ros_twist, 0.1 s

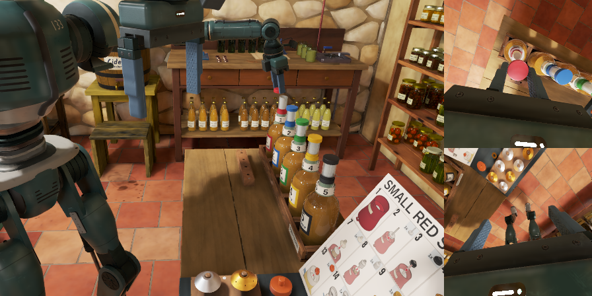R 526 -69 508, 0 0 -100, 0 -100 0, 110. L 399 707 306, 17 20 -97, 73 -69 -1, 37. Base. Camera 813 -418 655, -44 77 -45, 86 51 3

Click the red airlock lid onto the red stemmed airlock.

right_twist: {linear: {x: 0.000, y: 0.000, z: 0.000}, angular: {x: 0.00, y: 0.00, z: 0.00}}
right_gripper: {position: 0.110}
left_twist: {linear: {x: 0.050, y: 0.068, z: -0.011}, angular: {x: 0.00, y: 0.00, z: 0.00}}
left_gripper: {position: 0.028}
cmd_vel: {linear: {x: 0.000, y: 0.000}, angular: {z: 0.00}}
